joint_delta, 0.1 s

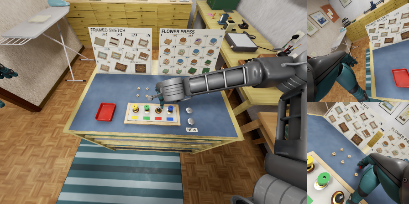R joints 118 51 -120 125 -119 73 -85, 505 -194 959, 0 0 -100, 96 -26 0, 96, tips 15 -13 123, 24 105 125, 6 106 126, -10 41 66. L joints 99 53 -61 98 75 -98 40, 560 272 1213, 0 0 -100, -100 0 0, 96, tips 15 12 123, 21 -106 124, 4 -106 125, -13 -107 122. Torso joints 520. Base. Head -24 58. Camera 223 -28 1430, 49 -22 -85, -41 -91 0

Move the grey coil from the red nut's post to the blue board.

R518486496550509525551500t500501500i500501500m500500500r500500500 B500500500
